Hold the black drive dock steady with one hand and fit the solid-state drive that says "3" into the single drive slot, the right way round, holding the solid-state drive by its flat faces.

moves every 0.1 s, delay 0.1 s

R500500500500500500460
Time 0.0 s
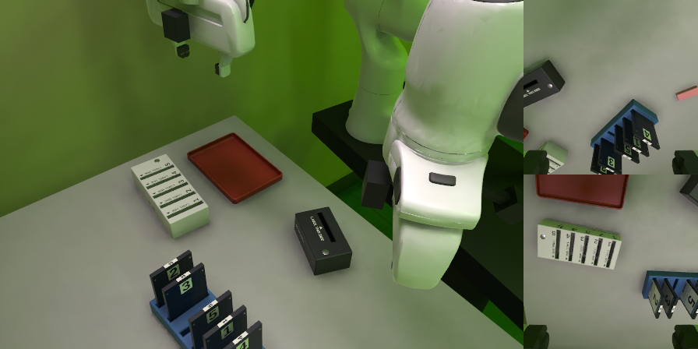C543 R477599418500600493573495431080e564537504 L538607339496600506481505402080e659542327

R500502497501505500460
R500505492501512499460
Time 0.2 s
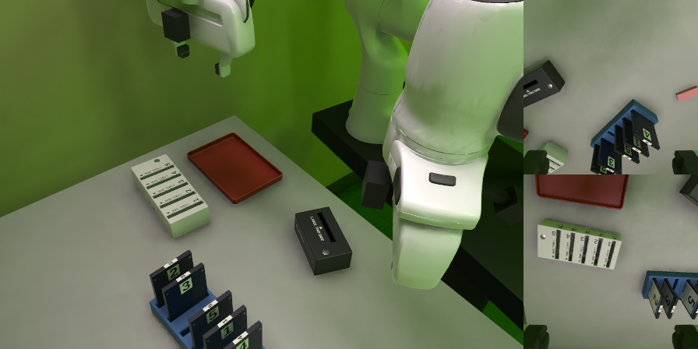C543 R477599418500600494572496431080e564537504 L538607339496600506481505402080e659542327

R499509487502518497500
R499511484503523497460
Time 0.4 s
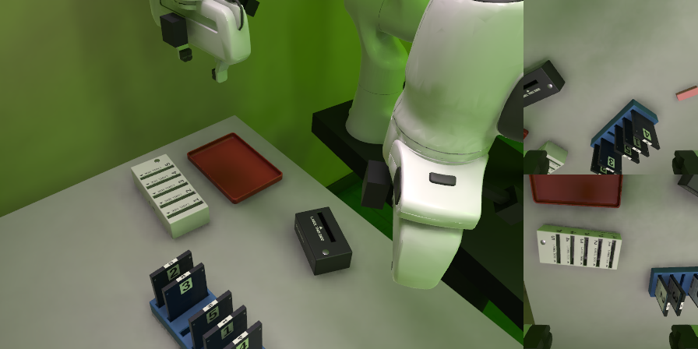C543 R476600415501600495560495420054e561538501 L538607339496600506481505402080e659542327

R500513482503526496460
R500513480502528496500
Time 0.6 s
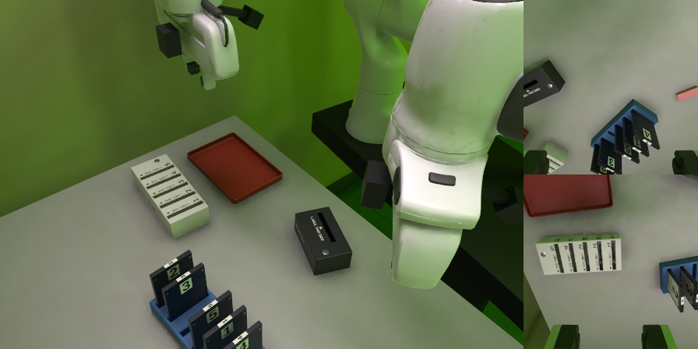C543 R477603411504600497542496409040e558539498 L538607339496600506481505402080e659542327

R498513480501529496500
R499513480501529495500
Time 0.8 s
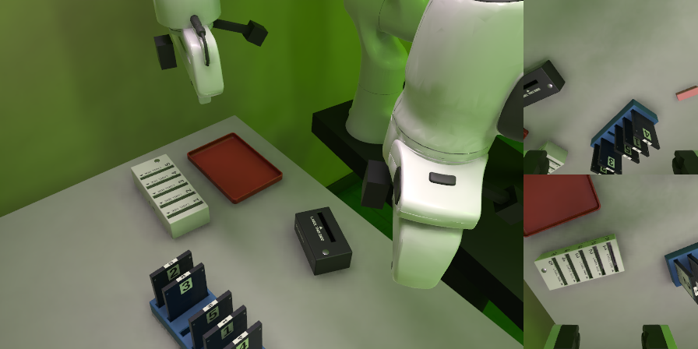C543 R476606406506600498520496402019e555541494 L538607339496600506481505402080e659542327

R500513480500528495500
R500514479500528495500
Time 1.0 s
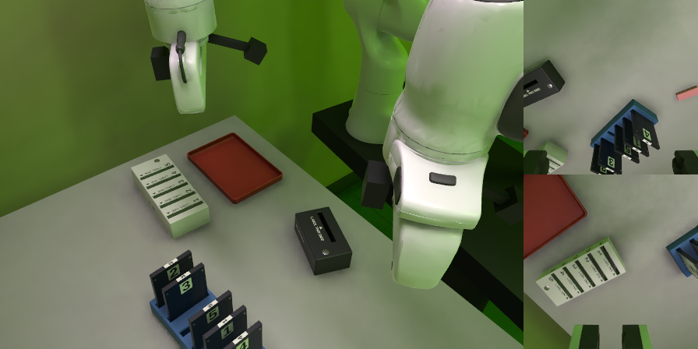C543 R476609402509599496497497400014e552542491 L538607339496600506481505402080e659542327

R500513480500529495500
R499513480499529495500
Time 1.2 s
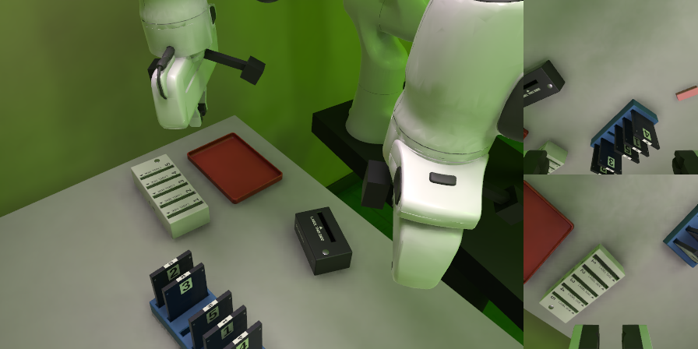C543 R476611398512599495480497402014e551543490 L538607339496600506481505402080e659542327

R499513480498529496500
R499513479497529496500
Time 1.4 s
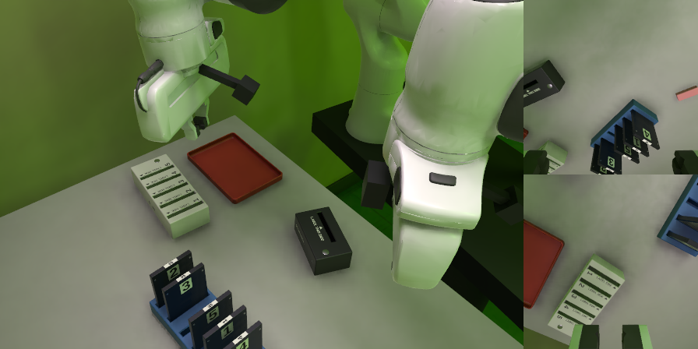C543 R476615393514599490452498412014e548545486 L538607339496600506481505402080e659542327

R499513479497529496500
R498513479497529496500
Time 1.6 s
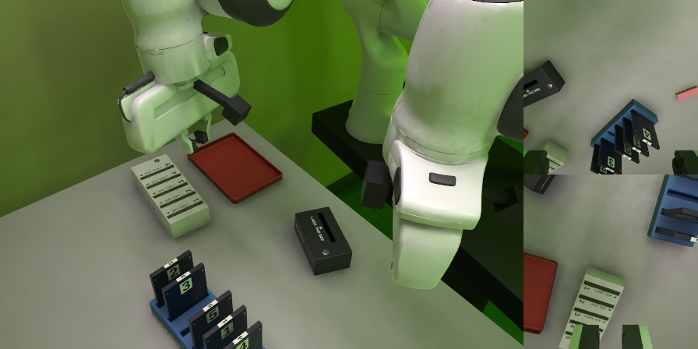C543 R476618388514598485433498425014e547546484 L538607339496600506481505402080e659542327

R498513479496528497500
R499513479495528498500
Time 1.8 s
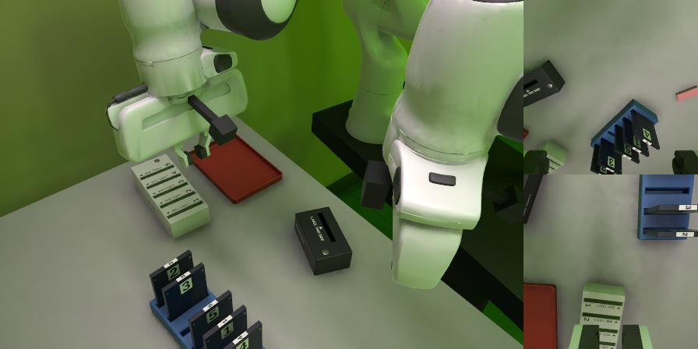C543 R475621383513597480418499442014e546547482 L538607339496600506481505402080e659542327

R500513479495529498500
R499513479495529498500
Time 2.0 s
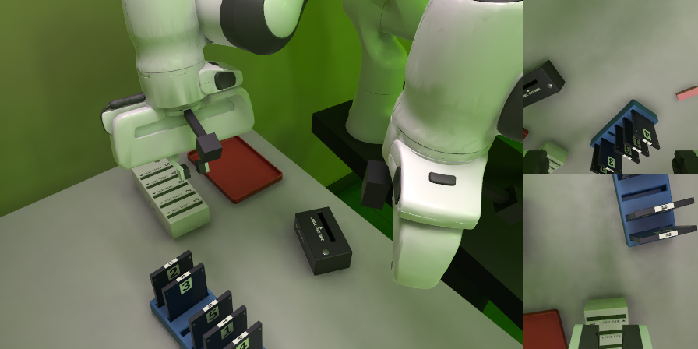C543 R475624378509596474407499463014e546548481 L538607339496600506481505402080e659542327

R498513480495529499500
R498513480495529500500
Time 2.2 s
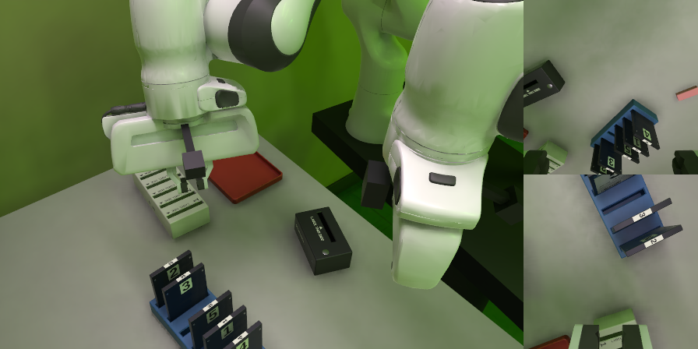C543 R475626375506595470402499479014e546549480 L538607339496600506481505402080e659542327

R499513479495529500500
R499514479495529501500
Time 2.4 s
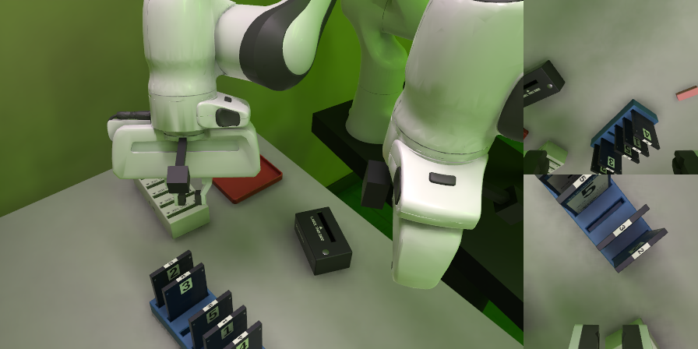C543 R474629370499594466400499503014e546550478 L538607339496600506481505402080e659542327

R498514480495529502500
R498513480495528502500
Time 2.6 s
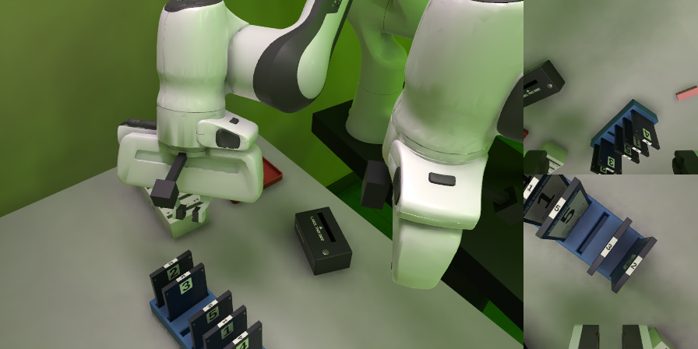C543 R474632366490593464403500526014e547551475 L538607339496600506481505402080e659542327

R498513480495527503500
R499512481496527503500e513512477
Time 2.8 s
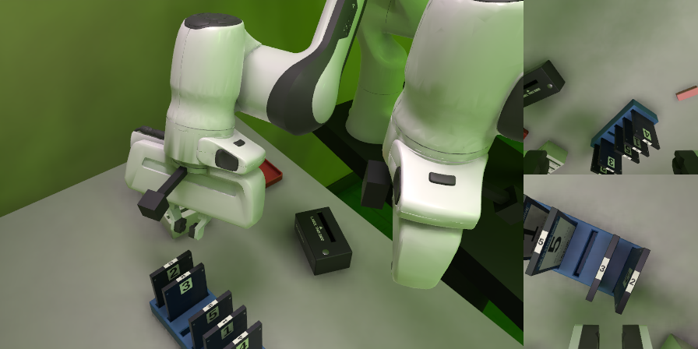C543 R473635360479591464414500551014e549554469 L538607339496600506481505402080e659542327

R499510483496524503500
R499508486497519503500
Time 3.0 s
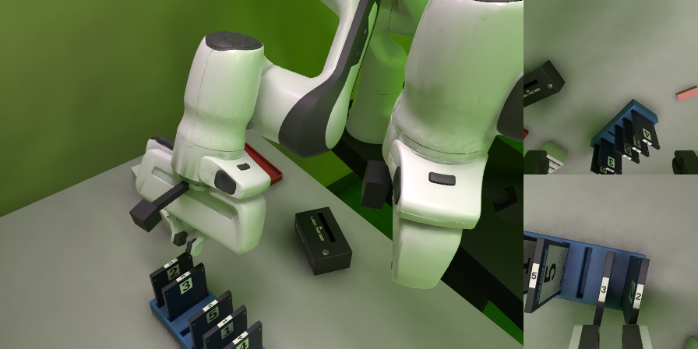C543 R473638356471589466426501567014e552557464 L538607339496600506481505402080e659542327

R498506492499512502500
R500502496
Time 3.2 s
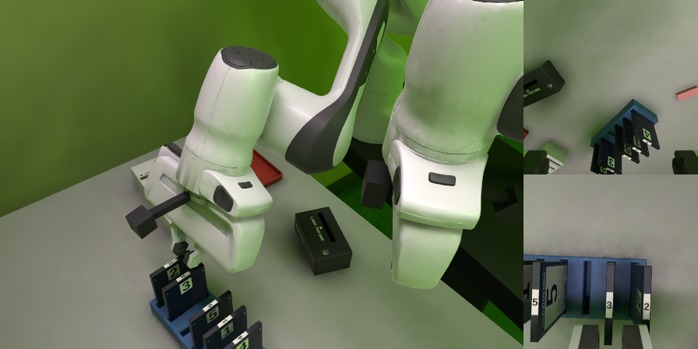C543 R472639354466589469433501574014e553559461 L538607339496600506481505402080e659542327

R500500500500500501500
hold
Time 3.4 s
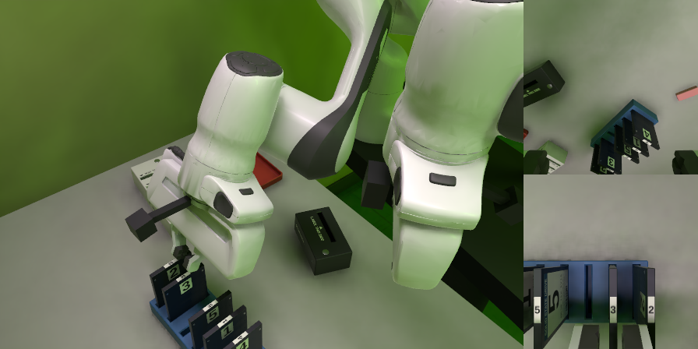C543 R473639354465589469434500575014e553559460 L538607339496600506481505402080e659542327

hold
R498506498
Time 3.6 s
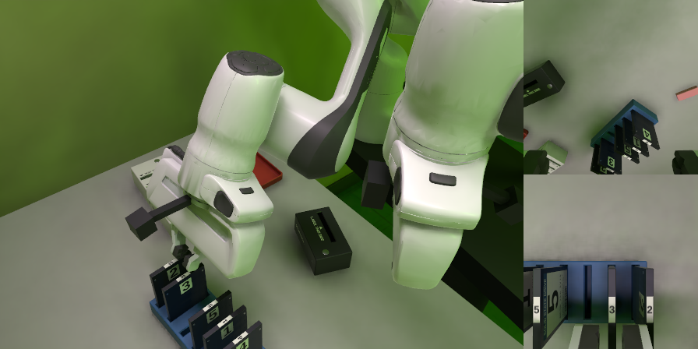C543 R473639354465588469433500575014e554559460 L538607339496600506481505402080e659542327

R494516496
R494523497
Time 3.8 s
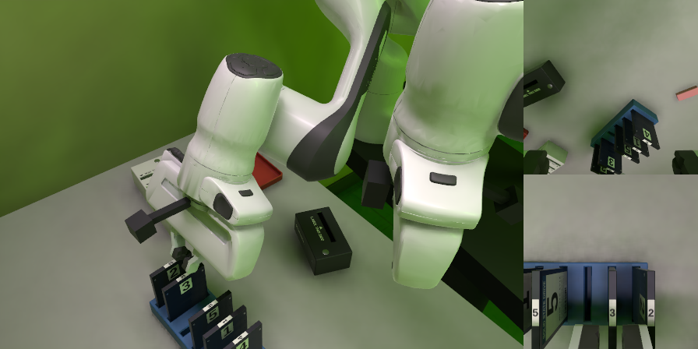C543 R472641354465588469433500574014e553560460 L538607339496600506481505402080e659542327

R497523499
R499519499
